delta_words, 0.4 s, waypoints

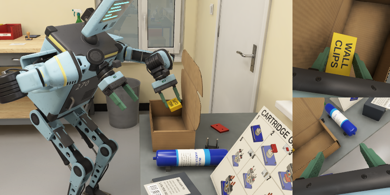R -67 409 995, 63 71 -30, -43 0 -90, 86. L 121 502 1214, 40 83 -40, -92 36 -17, 53. Base. Camera 616, 0 36 93, 100 0 0

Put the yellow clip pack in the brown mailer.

R right 0 L right 2 down 5 near 6 cw 1 close 10 B500500500
